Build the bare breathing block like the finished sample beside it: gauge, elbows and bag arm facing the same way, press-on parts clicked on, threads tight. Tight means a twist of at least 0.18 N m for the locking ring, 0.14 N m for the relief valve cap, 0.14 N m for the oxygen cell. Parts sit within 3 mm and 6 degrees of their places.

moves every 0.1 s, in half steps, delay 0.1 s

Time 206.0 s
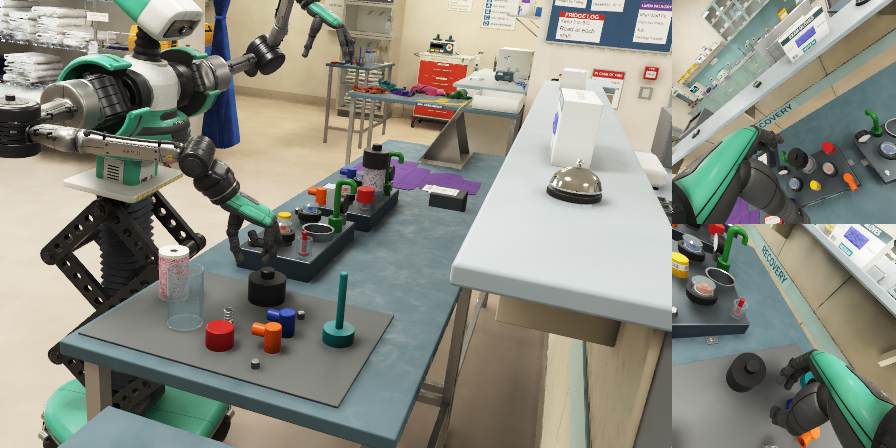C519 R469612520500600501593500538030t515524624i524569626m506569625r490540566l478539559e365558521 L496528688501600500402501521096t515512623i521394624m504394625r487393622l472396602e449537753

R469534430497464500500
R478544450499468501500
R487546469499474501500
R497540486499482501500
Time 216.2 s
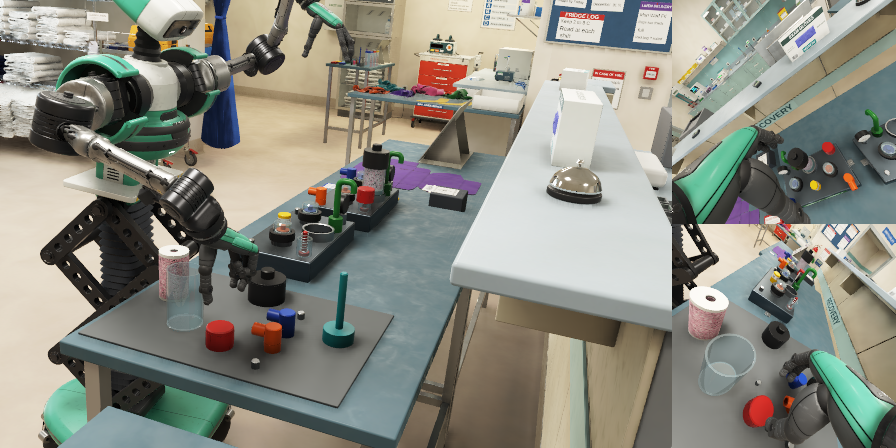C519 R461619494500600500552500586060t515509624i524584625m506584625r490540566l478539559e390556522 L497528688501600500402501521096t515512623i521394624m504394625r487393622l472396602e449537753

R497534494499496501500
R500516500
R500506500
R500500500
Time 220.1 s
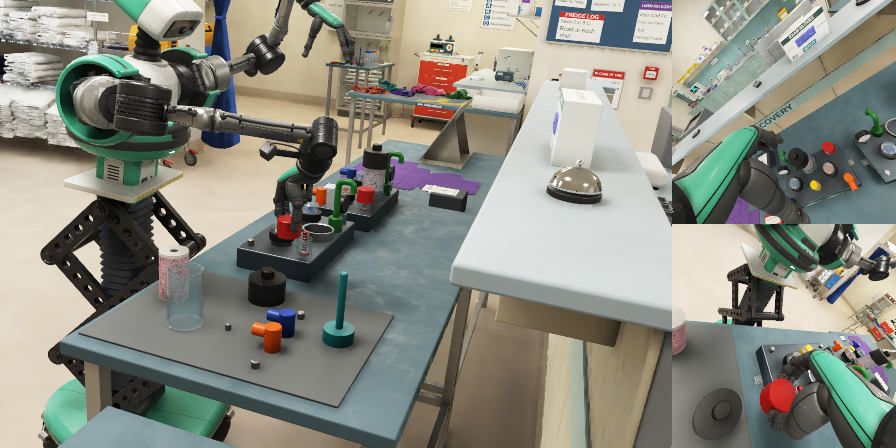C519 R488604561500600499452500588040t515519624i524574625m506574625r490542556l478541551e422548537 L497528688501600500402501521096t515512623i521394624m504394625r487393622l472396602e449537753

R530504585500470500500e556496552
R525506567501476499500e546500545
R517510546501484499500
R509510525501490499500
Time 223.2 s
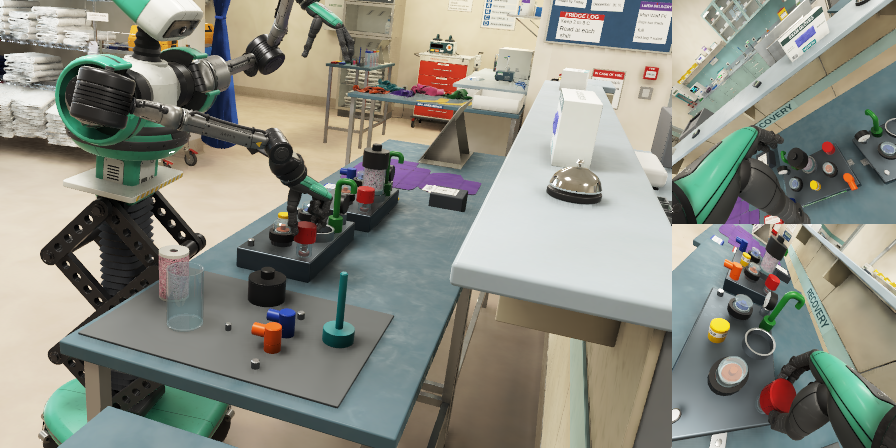C519 R494613577499600501586500550040t514519624i524574625m506574625r490543555l478542550e402541527 L497528688501600500402501521096t515512623i521394624m504394625r487393622l472396602e449537753

R499502501500570500500t504521496e490500496
R499502501499574501500e500522494
R500500503497578500500
R501500501499588499500
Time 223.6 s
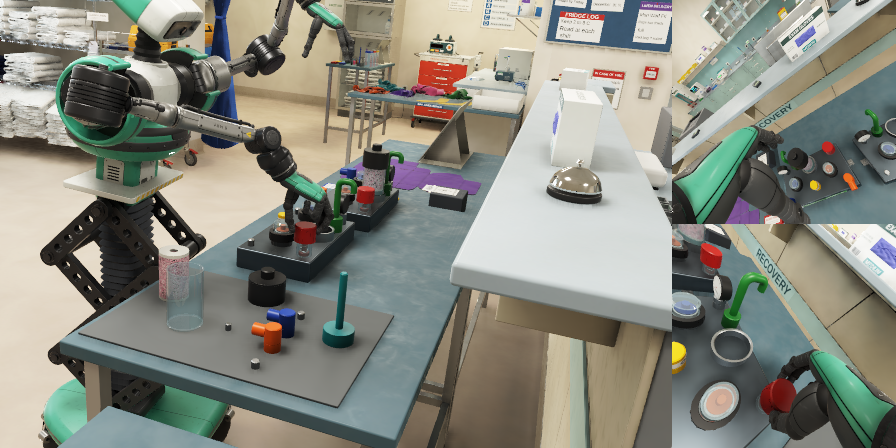C519 R494613577500600502600500507040t514519624i524574625m506575625r490543555l478542550e402543526 L497528688501600500402501521096t515512623i521394624m504394625r487393622l472396602e449537753

R501500501499598499500
R501500501499606501500
R501500501499608501500e586488552
R501500501497608500500t505520496m500490498
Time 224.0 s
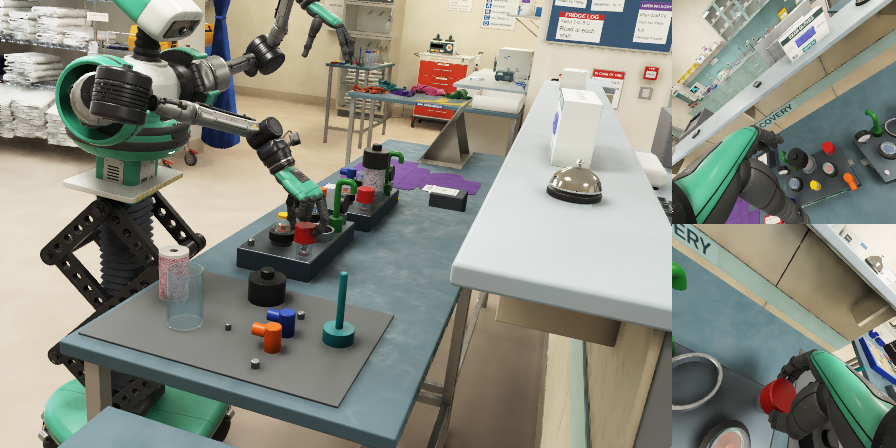C519 R494613577502600502579500439040t514519624i524574625m506575625r490543555l478542550e414542533 L496528688501600500402501521096t515512623i521394624m504394625r487393622l472396602e449537753

R501500501497608500500e586494566
R501500501499608501500
R501500501499606501500e569508567
R500500503497574503500
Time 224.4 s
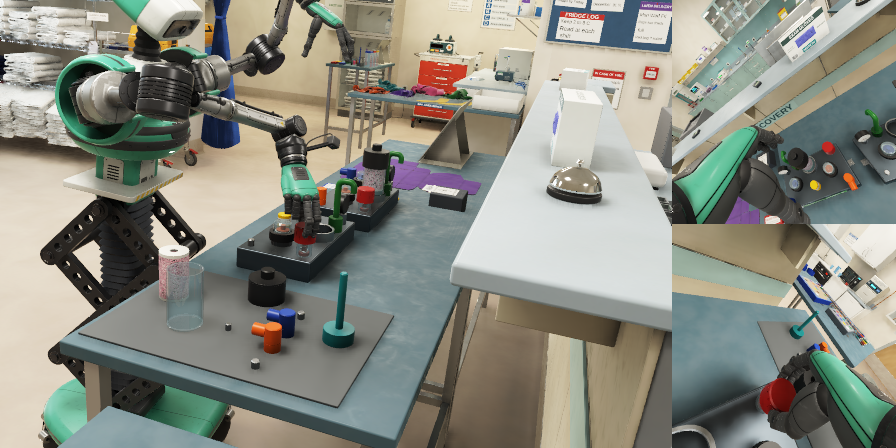C519 R494613577503600501515500401040t516519624i524574625m506574625r490543555l478542550e430542545 L496528688501600500402501521096t515512623i521394624m504394625r487393622l472396602e449537753

R500500503497534503500
R501500501
hold
Rt502517496i499490498m500492498
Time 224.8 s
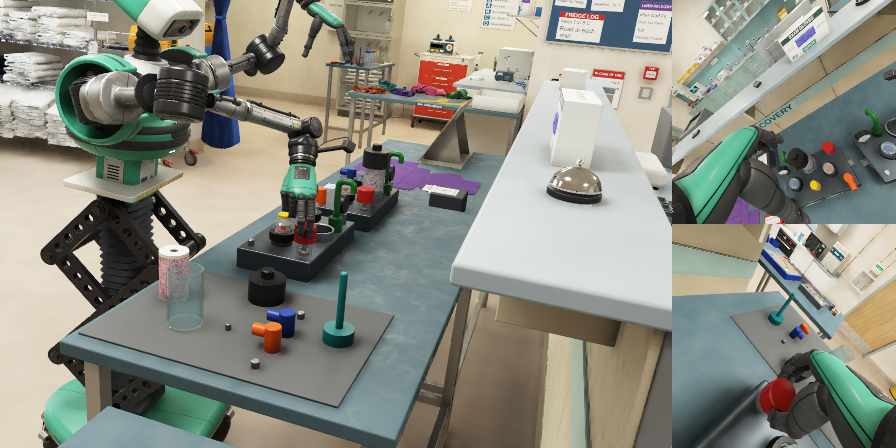C519 R494613577502600499500499400040t516519624i524574625m506574625r490543555l478542550e432542548 L496528688501600500402501521096t515512623i521394624m504394625r487393622l472396602e449537753

Rt501507499i499496499m500497499
R501500501500498500500t500499500i500501500m500501500
Rt500499500i500501500m500501500
Rt500498500i500501500m500501500
R501498501499498501500t500498500i500502500m500502500
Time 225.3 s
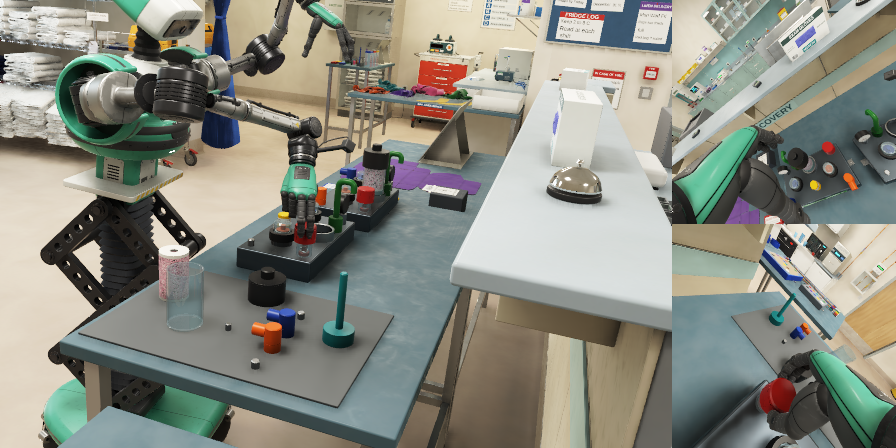C519 R494613577503600500500500400044t516517624i524577625m506576626r490543555l478542550e432542548 L496528688501600500402501521096t515512623i521394624m504394625r487393622l472396602e449537753

R501498501499494501500t500495500i500504500m500504500r500500501
R500498500500464500500t500493500i500507500m500508500r500499502l500499501
R499500499500424500500i500505500r500498506l501498505
R497498497500400500500m500504500r500496506l501497505e438490440
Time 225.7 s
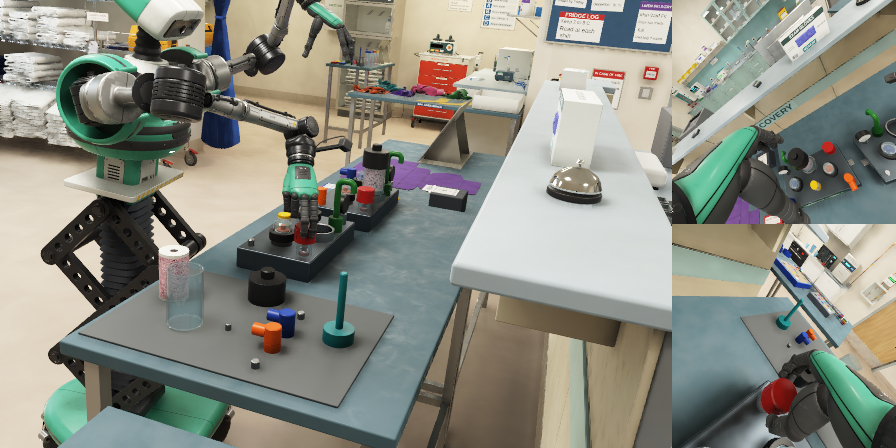C519 R494613577502600500527499404057t516511624i524583625m506583626r490542558l478541552e428542544 L497529688501600500402501521096t515512623i521394624m504394625r487393622l472396602e449537753

R496498499500396500500t499499500m500500499r500498506l501498506
R497498500500394500500m500499500r500500504e421500441
R497502500500394500500r500501504l500500503
R500500500500394500500r500500502
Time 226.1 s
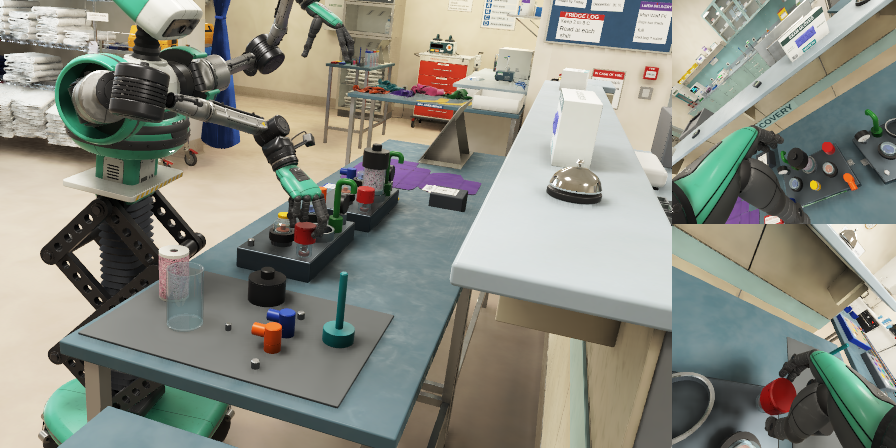C519 R494614577501600501585500448058t515510624i524583625m506584625r490540564l479539558e413542532 L496529688501600500402501521096t515512623i521394624m504394625r487393622l472396602e449537753

R501498499500394500500r500500502l500500502e426512462
R500498497500402500500
R499498499501412499500
R501498499501418499500
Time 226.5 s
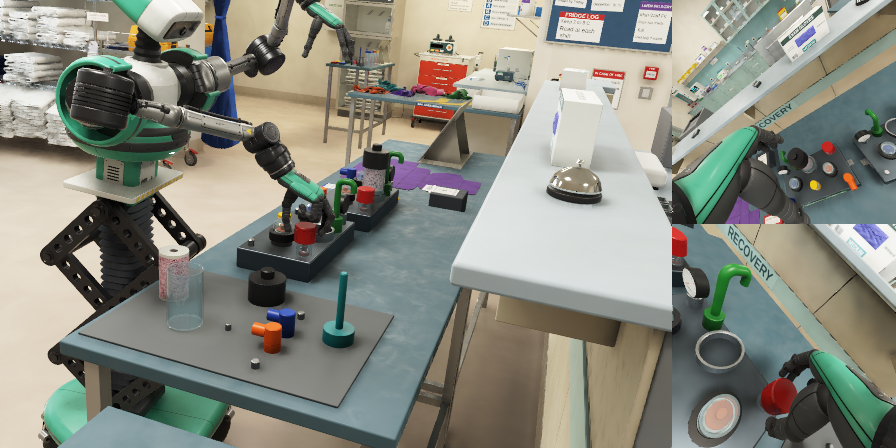C519 R493614577500600500599500516058t515510624i524583625m506584625r490540566l478539560e401544526 L496528688501600500402501521096t515512623i521394624m504394625r487393622l472396602e449537753

R503500497501422499500
R503498497501424499500
R501498499500420500500e517542502
R500500500500412500500e531556507
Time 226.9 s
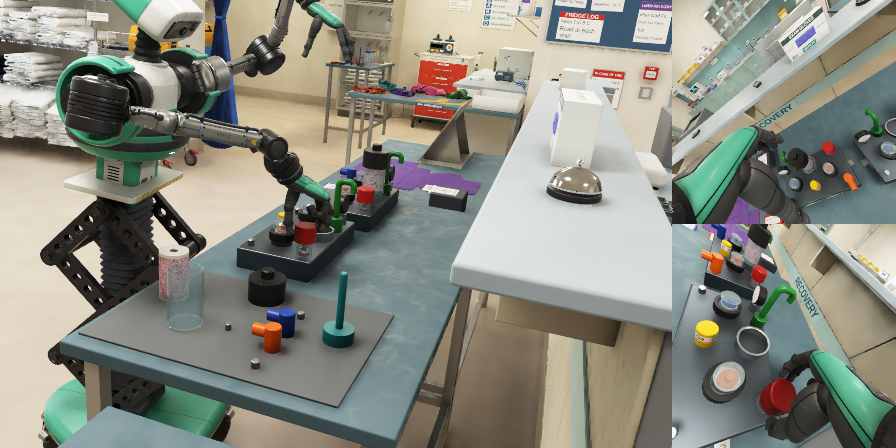C519 R494613577499600500570501572058t515510624i524583625m506584625r490540566l478539560e402549526 L496528688501600500402501521096t515512623i521394624m504394625r487393622l472396602e449537753

R499502499500404500500
R500502500500398500500
R503498500500396500500
R501500501500394500500e584510553
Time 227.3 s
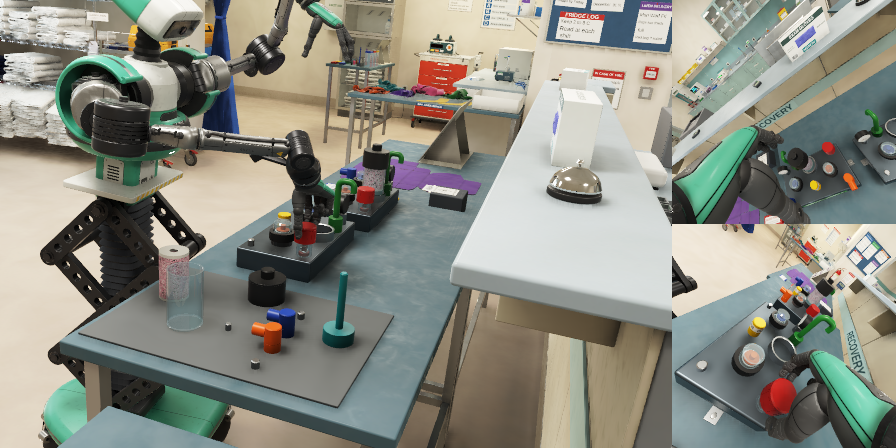C519 R494614576499600500505500600058t515510624i524583625m506583625r490540566l478539560e414557531 L497528688501600500402501521096t515512623i521394624m504394625r487393622l472396602e449537753

R501500501500394500500t500504500i500496500m500496500
R500498500499392499500t500510500i500490500m500490500
R500500500499392499500t500503500i500499500m500499500e577496576
R500500500497394500500i500499500m500499500
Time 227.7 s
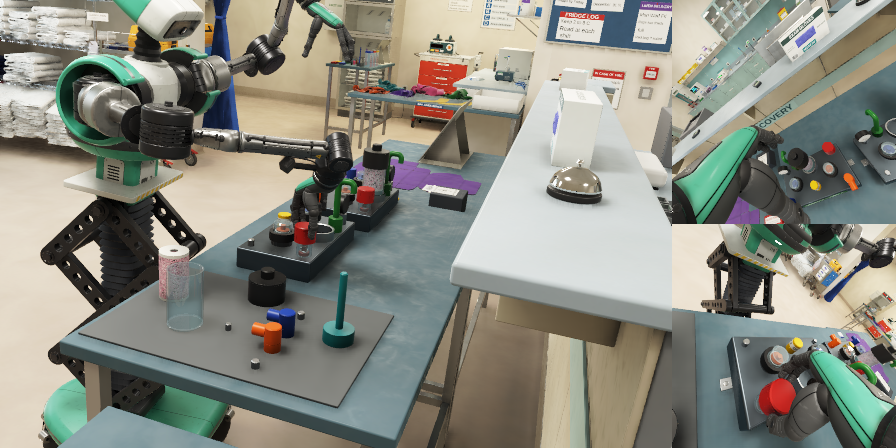C519 R494614577500600501442499581046t515516624i524577626m506577626r490540566l478539560e431558545 L497528688501600500402501521096t515512623i521394624m504394625r487393622l472396602e449537753

R501498499497408500500t500499500i500496500m500496500
R500498500497446500500t500505499i499495499m500495499r500500499
R500498497496494499500t501513498i499493499m500493498r500500497l501501498
R501500496496548499500t500501500i500498500m500497500r499500500l501500500e479496470
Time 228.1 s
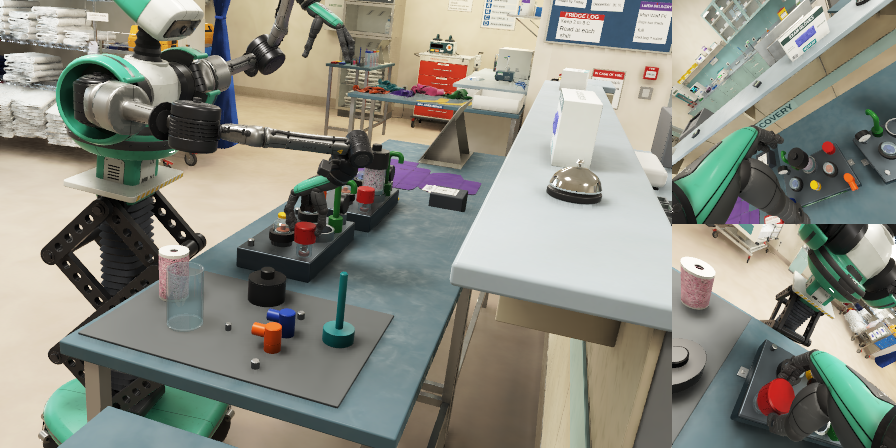C519 R494614577500600500417500556042t514517624i523575625m506574624r490540565l479539559e437558552 L497529688501600500402501521096t515512623i521394624m504394625r487393622l472396602e449537753

R498500496497586500500t501505500i500496500m500497500
R497500497500604500500t502512499i499492499m500494499r500500498l500500498
R497500497500608500500t503520496i499489498m500491497e422498422
R499500499500608500500l501500497
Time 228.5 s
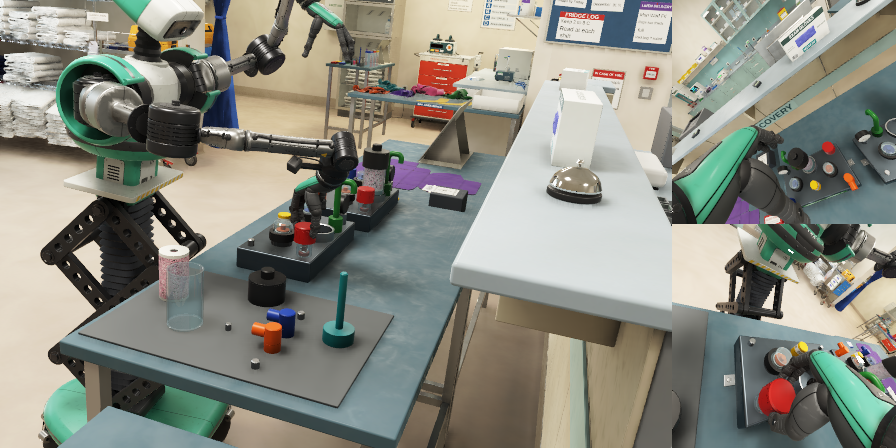C519 R494614577500600499466501594040t513518624i524573625m506573625r490540563l479539557e426558540 L497528688501600500402501521096t515512623i521394624m504394625r487393622l472396602e449537753

R499500499500608500500t504521496i499489498m500490497r500500497l501501498
R496500499501608499500l501501498e411488443
R496500499501606499500r500500497l500500498
R496500502501602499500r500500497l500500498
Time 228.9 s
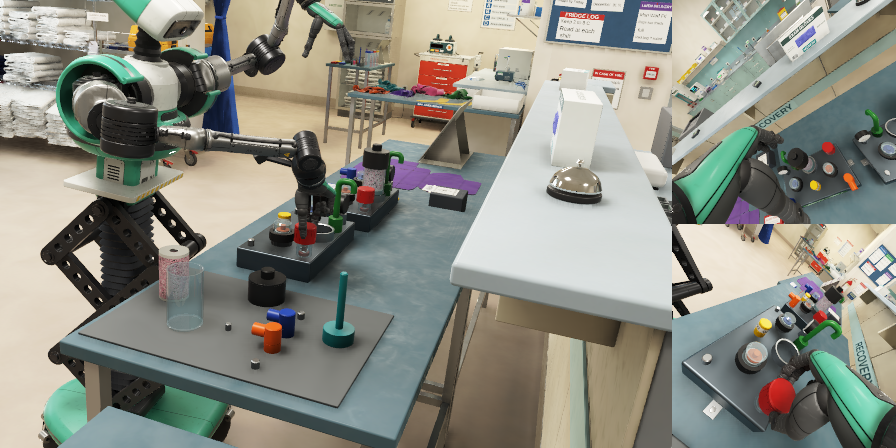C519 R494614576499600499540501592040t513518624i524573625m506573625r490540561l479540555e409555528 L497528688501600500402501521096t515512623i521394624m504394625r487393622l472396602e449537753

R496500502501596499500
R496500502501590499500t505520496i499488498r500501497l500501498
R496500502500586500500e473476491
R496500504500584500500
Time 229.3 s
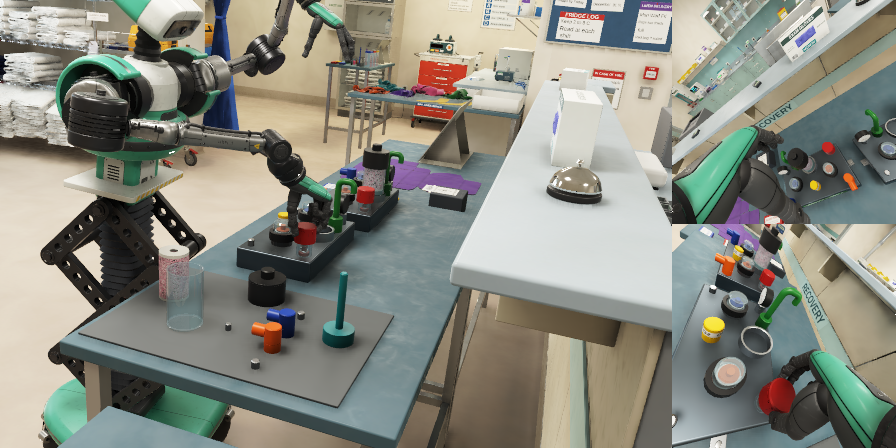C519 R494614576500600500587501549040t514518624i524573625m506573625r490541557l479541553e400552525 L497528688501600500402501521096t515512623i521394624m504394625r487393622l472396602e449537753

R496500504500588500500r499501499l500501499
R496500504499592499500
R497500506499598499500
R497500506500604500500t505520496r500501499l500500499
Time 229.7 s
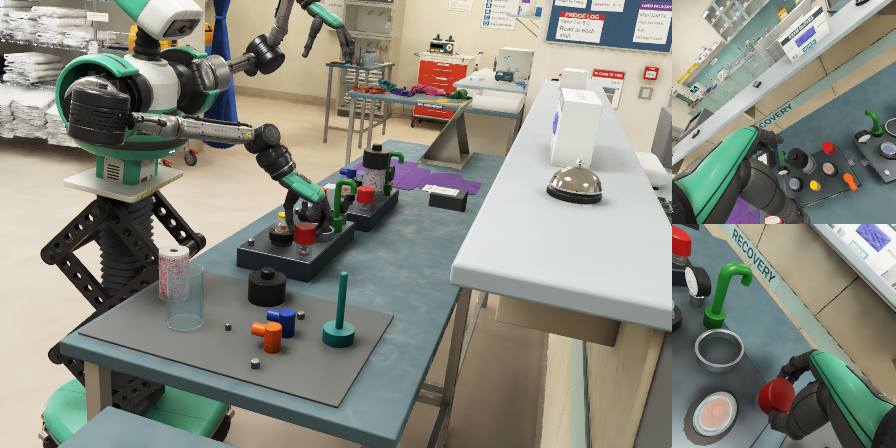C519 R494614576500600500599500486040t514518624i524573626m506573625r490542557l478542552e404550526 L497528688501600500402501521096t515512623i521394624m504394625r487393622l472396602e449537753

R499500507500606500500
R500500506499606499500e584496548
R500500506499606499500
R502500507500608500500t503515497i498491498m500492498e585502565
